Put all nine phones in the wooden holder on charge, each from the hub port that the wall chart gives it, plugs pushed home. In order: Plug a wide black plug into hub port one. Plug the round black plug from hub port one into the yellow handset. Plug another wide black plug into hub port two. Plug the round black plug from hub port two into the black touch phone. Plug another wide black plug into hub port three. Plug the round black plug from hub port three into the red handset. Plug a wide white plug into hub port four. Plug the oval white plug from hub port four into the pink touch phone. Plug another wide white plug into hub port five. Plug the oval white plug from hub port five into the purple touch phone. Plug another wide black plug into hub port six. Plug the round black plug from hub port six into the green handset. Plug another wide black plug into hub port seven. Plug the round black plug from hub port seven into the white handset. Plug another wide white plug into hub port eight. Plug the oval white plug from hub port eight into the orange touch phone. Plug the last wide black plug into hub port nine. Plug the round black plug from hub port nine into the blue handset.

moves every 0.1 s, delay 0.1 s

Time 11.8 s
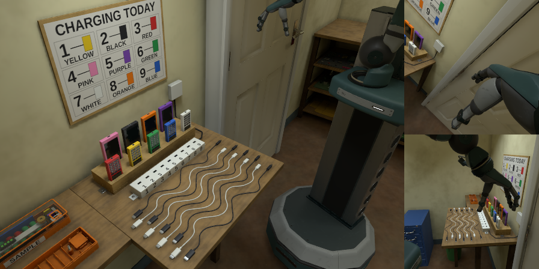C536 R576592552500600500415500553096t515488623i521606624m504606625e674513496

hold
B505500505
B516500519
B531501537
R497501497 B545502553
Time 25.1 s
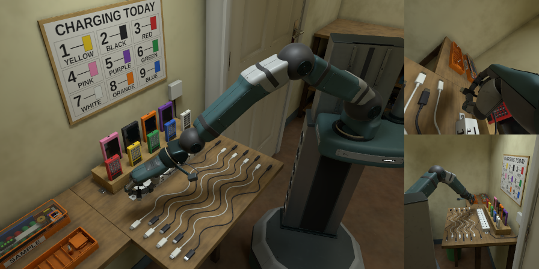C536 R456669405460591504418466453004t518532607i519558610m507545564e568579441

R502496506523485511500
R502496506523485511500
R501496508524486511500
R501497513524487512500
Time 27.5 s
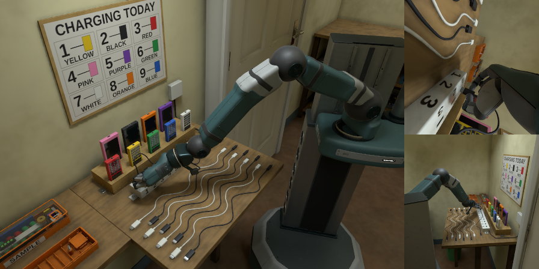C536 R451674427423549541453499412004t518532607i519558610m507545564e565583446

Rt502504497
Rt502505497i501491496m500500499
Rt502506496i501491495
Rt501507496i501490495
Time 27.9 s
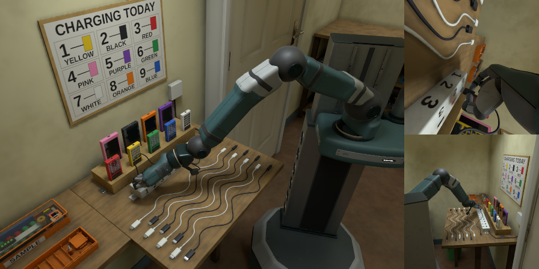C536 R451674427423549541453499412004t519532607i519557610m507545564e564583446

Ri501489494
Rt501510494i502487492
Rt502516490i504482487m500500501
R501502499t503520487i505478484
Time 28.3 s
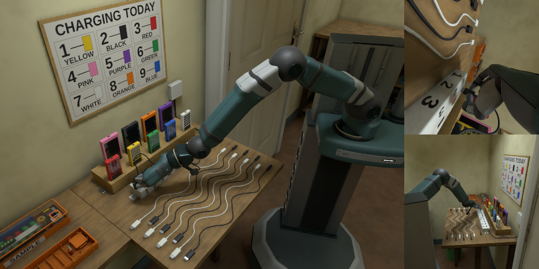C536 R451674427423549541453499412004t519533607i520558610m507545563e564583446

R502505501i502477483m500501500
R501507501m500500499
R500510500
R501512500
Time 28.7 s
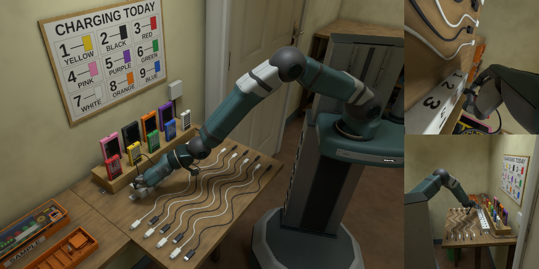C536 R452675427423549541453499412003t518533607i518558610m507545563e564584445

R501511501
R501509502
hold
hold
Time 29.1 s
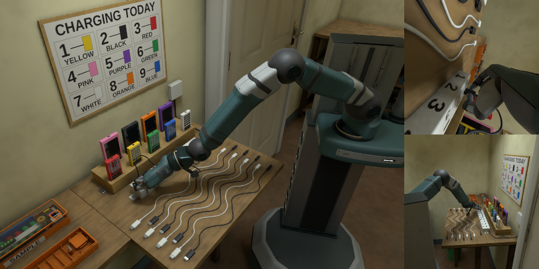C536 R452677427423549541453499412003t518533607i518558610m507545563e564585445

R501504501t502510495i503487493
R501502501t500499500i500499500
R502502502t499497500i499502500
Rt500495502i497503499
R500500501t499491501i498510498m500499503
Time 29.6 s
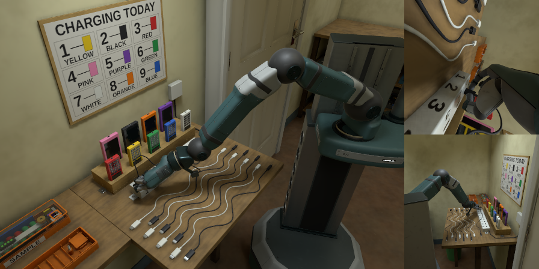C536 R452677427423550541453499412004t518533606i519559611m507545563e564584445

Rt499496500i498509497m500499506
hold
Rt500501499i499500499m500500506
R502499499t500501499i500499499m500500507
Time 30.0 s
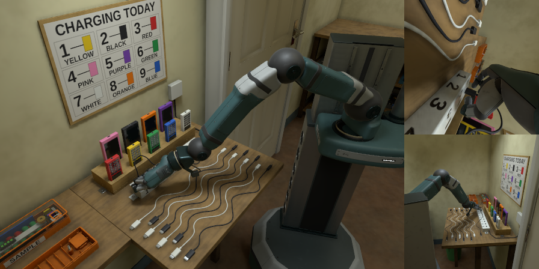C536 R452677427423550541453499412015t517526607i517569608m507544568e564584446

R512493491500498500500t501504498i501495498m500500504
R523486485501496499500t500502500i500497500m500500503
R531483493507495493500t500504499i500496499m499500500
R533486507514494486500t500507498i501493498m500500497
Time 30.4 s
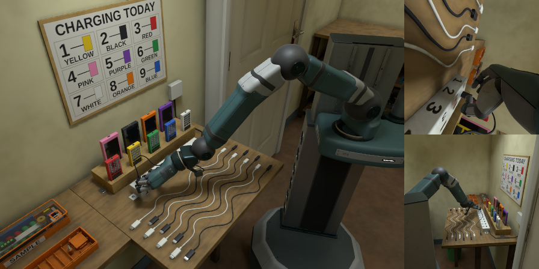C536 R455675425423550540454499411011t518528606i517566607m507543573e567580444

R530491520518494481500t500498500i500500501m500500501
R527496527519493478500t500497501
R525498530518493477500m500500502
R525498531517492477500
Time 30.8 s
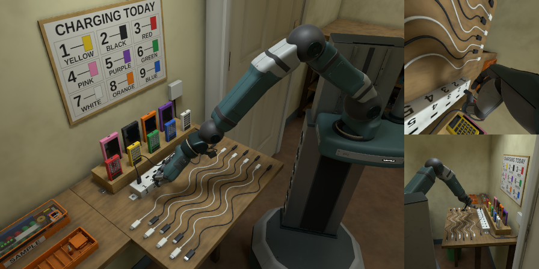C536 R470670430431557545467530411009t517530606i518564608m506543574e575568447

R525498532516491476500
R526498533514490475500
R525498533513490475500
R525498533511489474500
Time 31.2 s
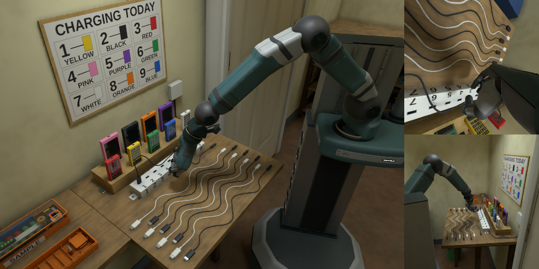C536 R481670443445567551493557418011t517528606i518565608m506543574e578564451

R525498534509488473500
R525498534507488473500
R526498535504489472500
R526498534502489472500
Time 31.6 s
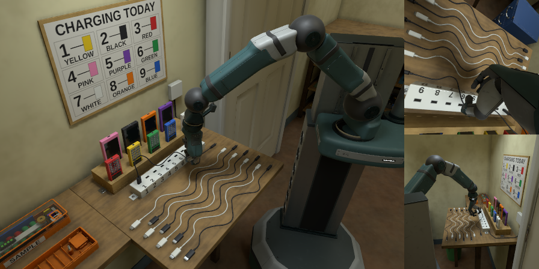C536 R492670456463577552530563428011t517528606i518565608m506543574e576566456

R525499534500489472500
R525499534497490472500
R525499534495491472500
R525499532493491472500
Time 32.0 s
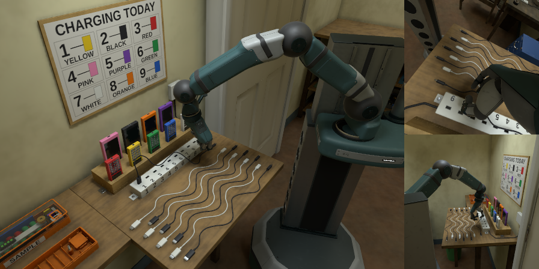C536 R504669470487587548563545436011t517528606i518565608m506543574e570572462

R524501530491493474500
R522503527491495477500
R517509521493498484500
R512514514495499490500
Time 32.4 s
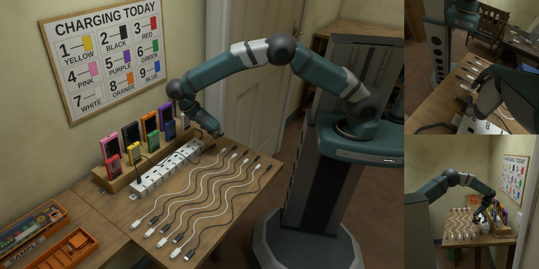C536 R515669483515592537580511441011t517528606i518565608m506543574e563582470

R508516508498500495500
R505513504500501498500
R502508502
hold
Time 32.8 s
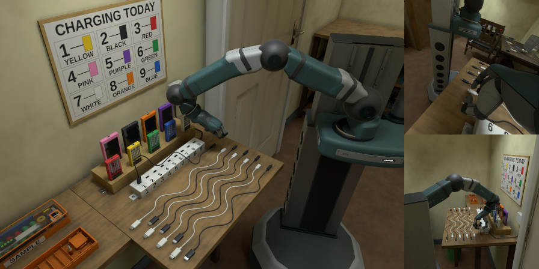C536 R519675487523592533580501441011t517528606i518565608m506543574e561588473

hold
hold
R496484499497496503500i500501499
R492472499494492505500
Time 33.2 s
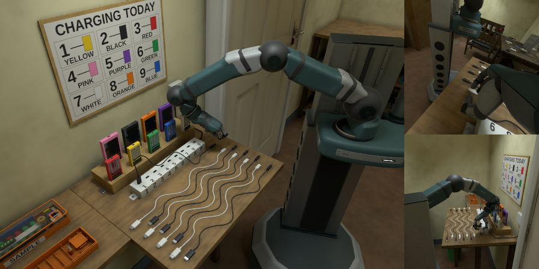C536 R519676488523592533580501440011t517528606i518565608m506543574e561588473

R494480501494493504500i500501500
R498498503496496502500
R500509504
R501512503
